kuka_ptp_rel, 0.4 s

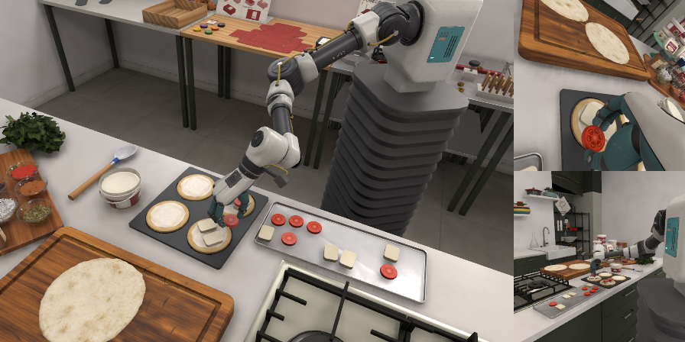R joints -5 63 80 28 -67 76, 356 -703 65, 0 0 -100, 27 -96 0, 35, tips 15 20 124, 24 70 125, 6 70 125, -10 41 61, -22 41 55. Torso joints 449. Base. Camera 977 -815 758, -74 21 -64, 22 97 6

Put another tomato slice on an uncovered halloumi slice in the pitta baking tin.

PTP_REL {A1 6.75, A2 -3.17, A3 -13.61, A4 -1.00, A5 5.66, A6 -8.41}
GRIP(20.7)
